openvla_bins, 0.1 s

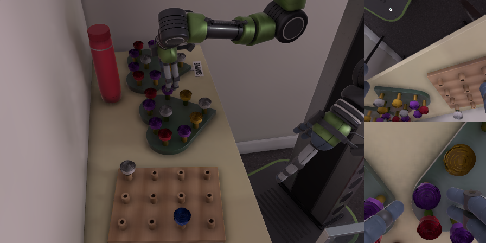R -47 -130 1044, 0 70 71, 33 67 -66, 50, tips 0 -34 145, 12 33 147, -12 33 146. L 249 70 744, -36 49 80, -51 61 -61, 126, tips 0 75 145, 12 -74 147, -12 -74 147. Base. Camera 744, 0 -70 -71

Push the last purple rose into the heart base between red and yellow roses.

132 113 125 128 128 128 102 128 128 128 128 128 128 128 128 128 128 128 128 128 128 128 255 128 128 128 128 128 128 128 128 128 128 128 128
